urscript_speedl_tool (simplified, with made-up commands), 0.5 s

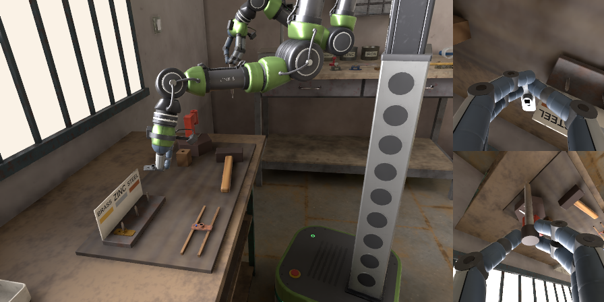R 4 176 1216, -30 92 -25, 59 -2 -81, 13, tips 0 -15 146, 12 15 146, -12 14 146. L -201 384 765, -22 90 36, -9 35 -93, 0, tips 0 8 144, 12 -1 144, -12 -13 148. Base. Camera 1300, -2 42 91, 100 6 0

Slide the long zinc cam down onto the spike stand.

right: speedl(in_tool([0.000, 0.000, 0.000, 0.00, 0.00, 0.00]), a=5)
right: rq_move(254)
right: set_thumb([0.000, 0.000, 0.000])
right: set_index([0.000, 0.000, 0.000])
right: set_middle([0.000, 0.000, 0.000])
left: speedl(in_tool([0.078, 0.192, -0.037, -0.34, 0.29, 0.46]), a=5)
left: rq_move(255)
left: set_thumb([0.000, 0.000, 0.000])
left: set_index([0.000, 0.000, 0.000])
left: set_middle([0.000, 0.000, 0.000])
set_base([0.000, 0.000, 0.000])
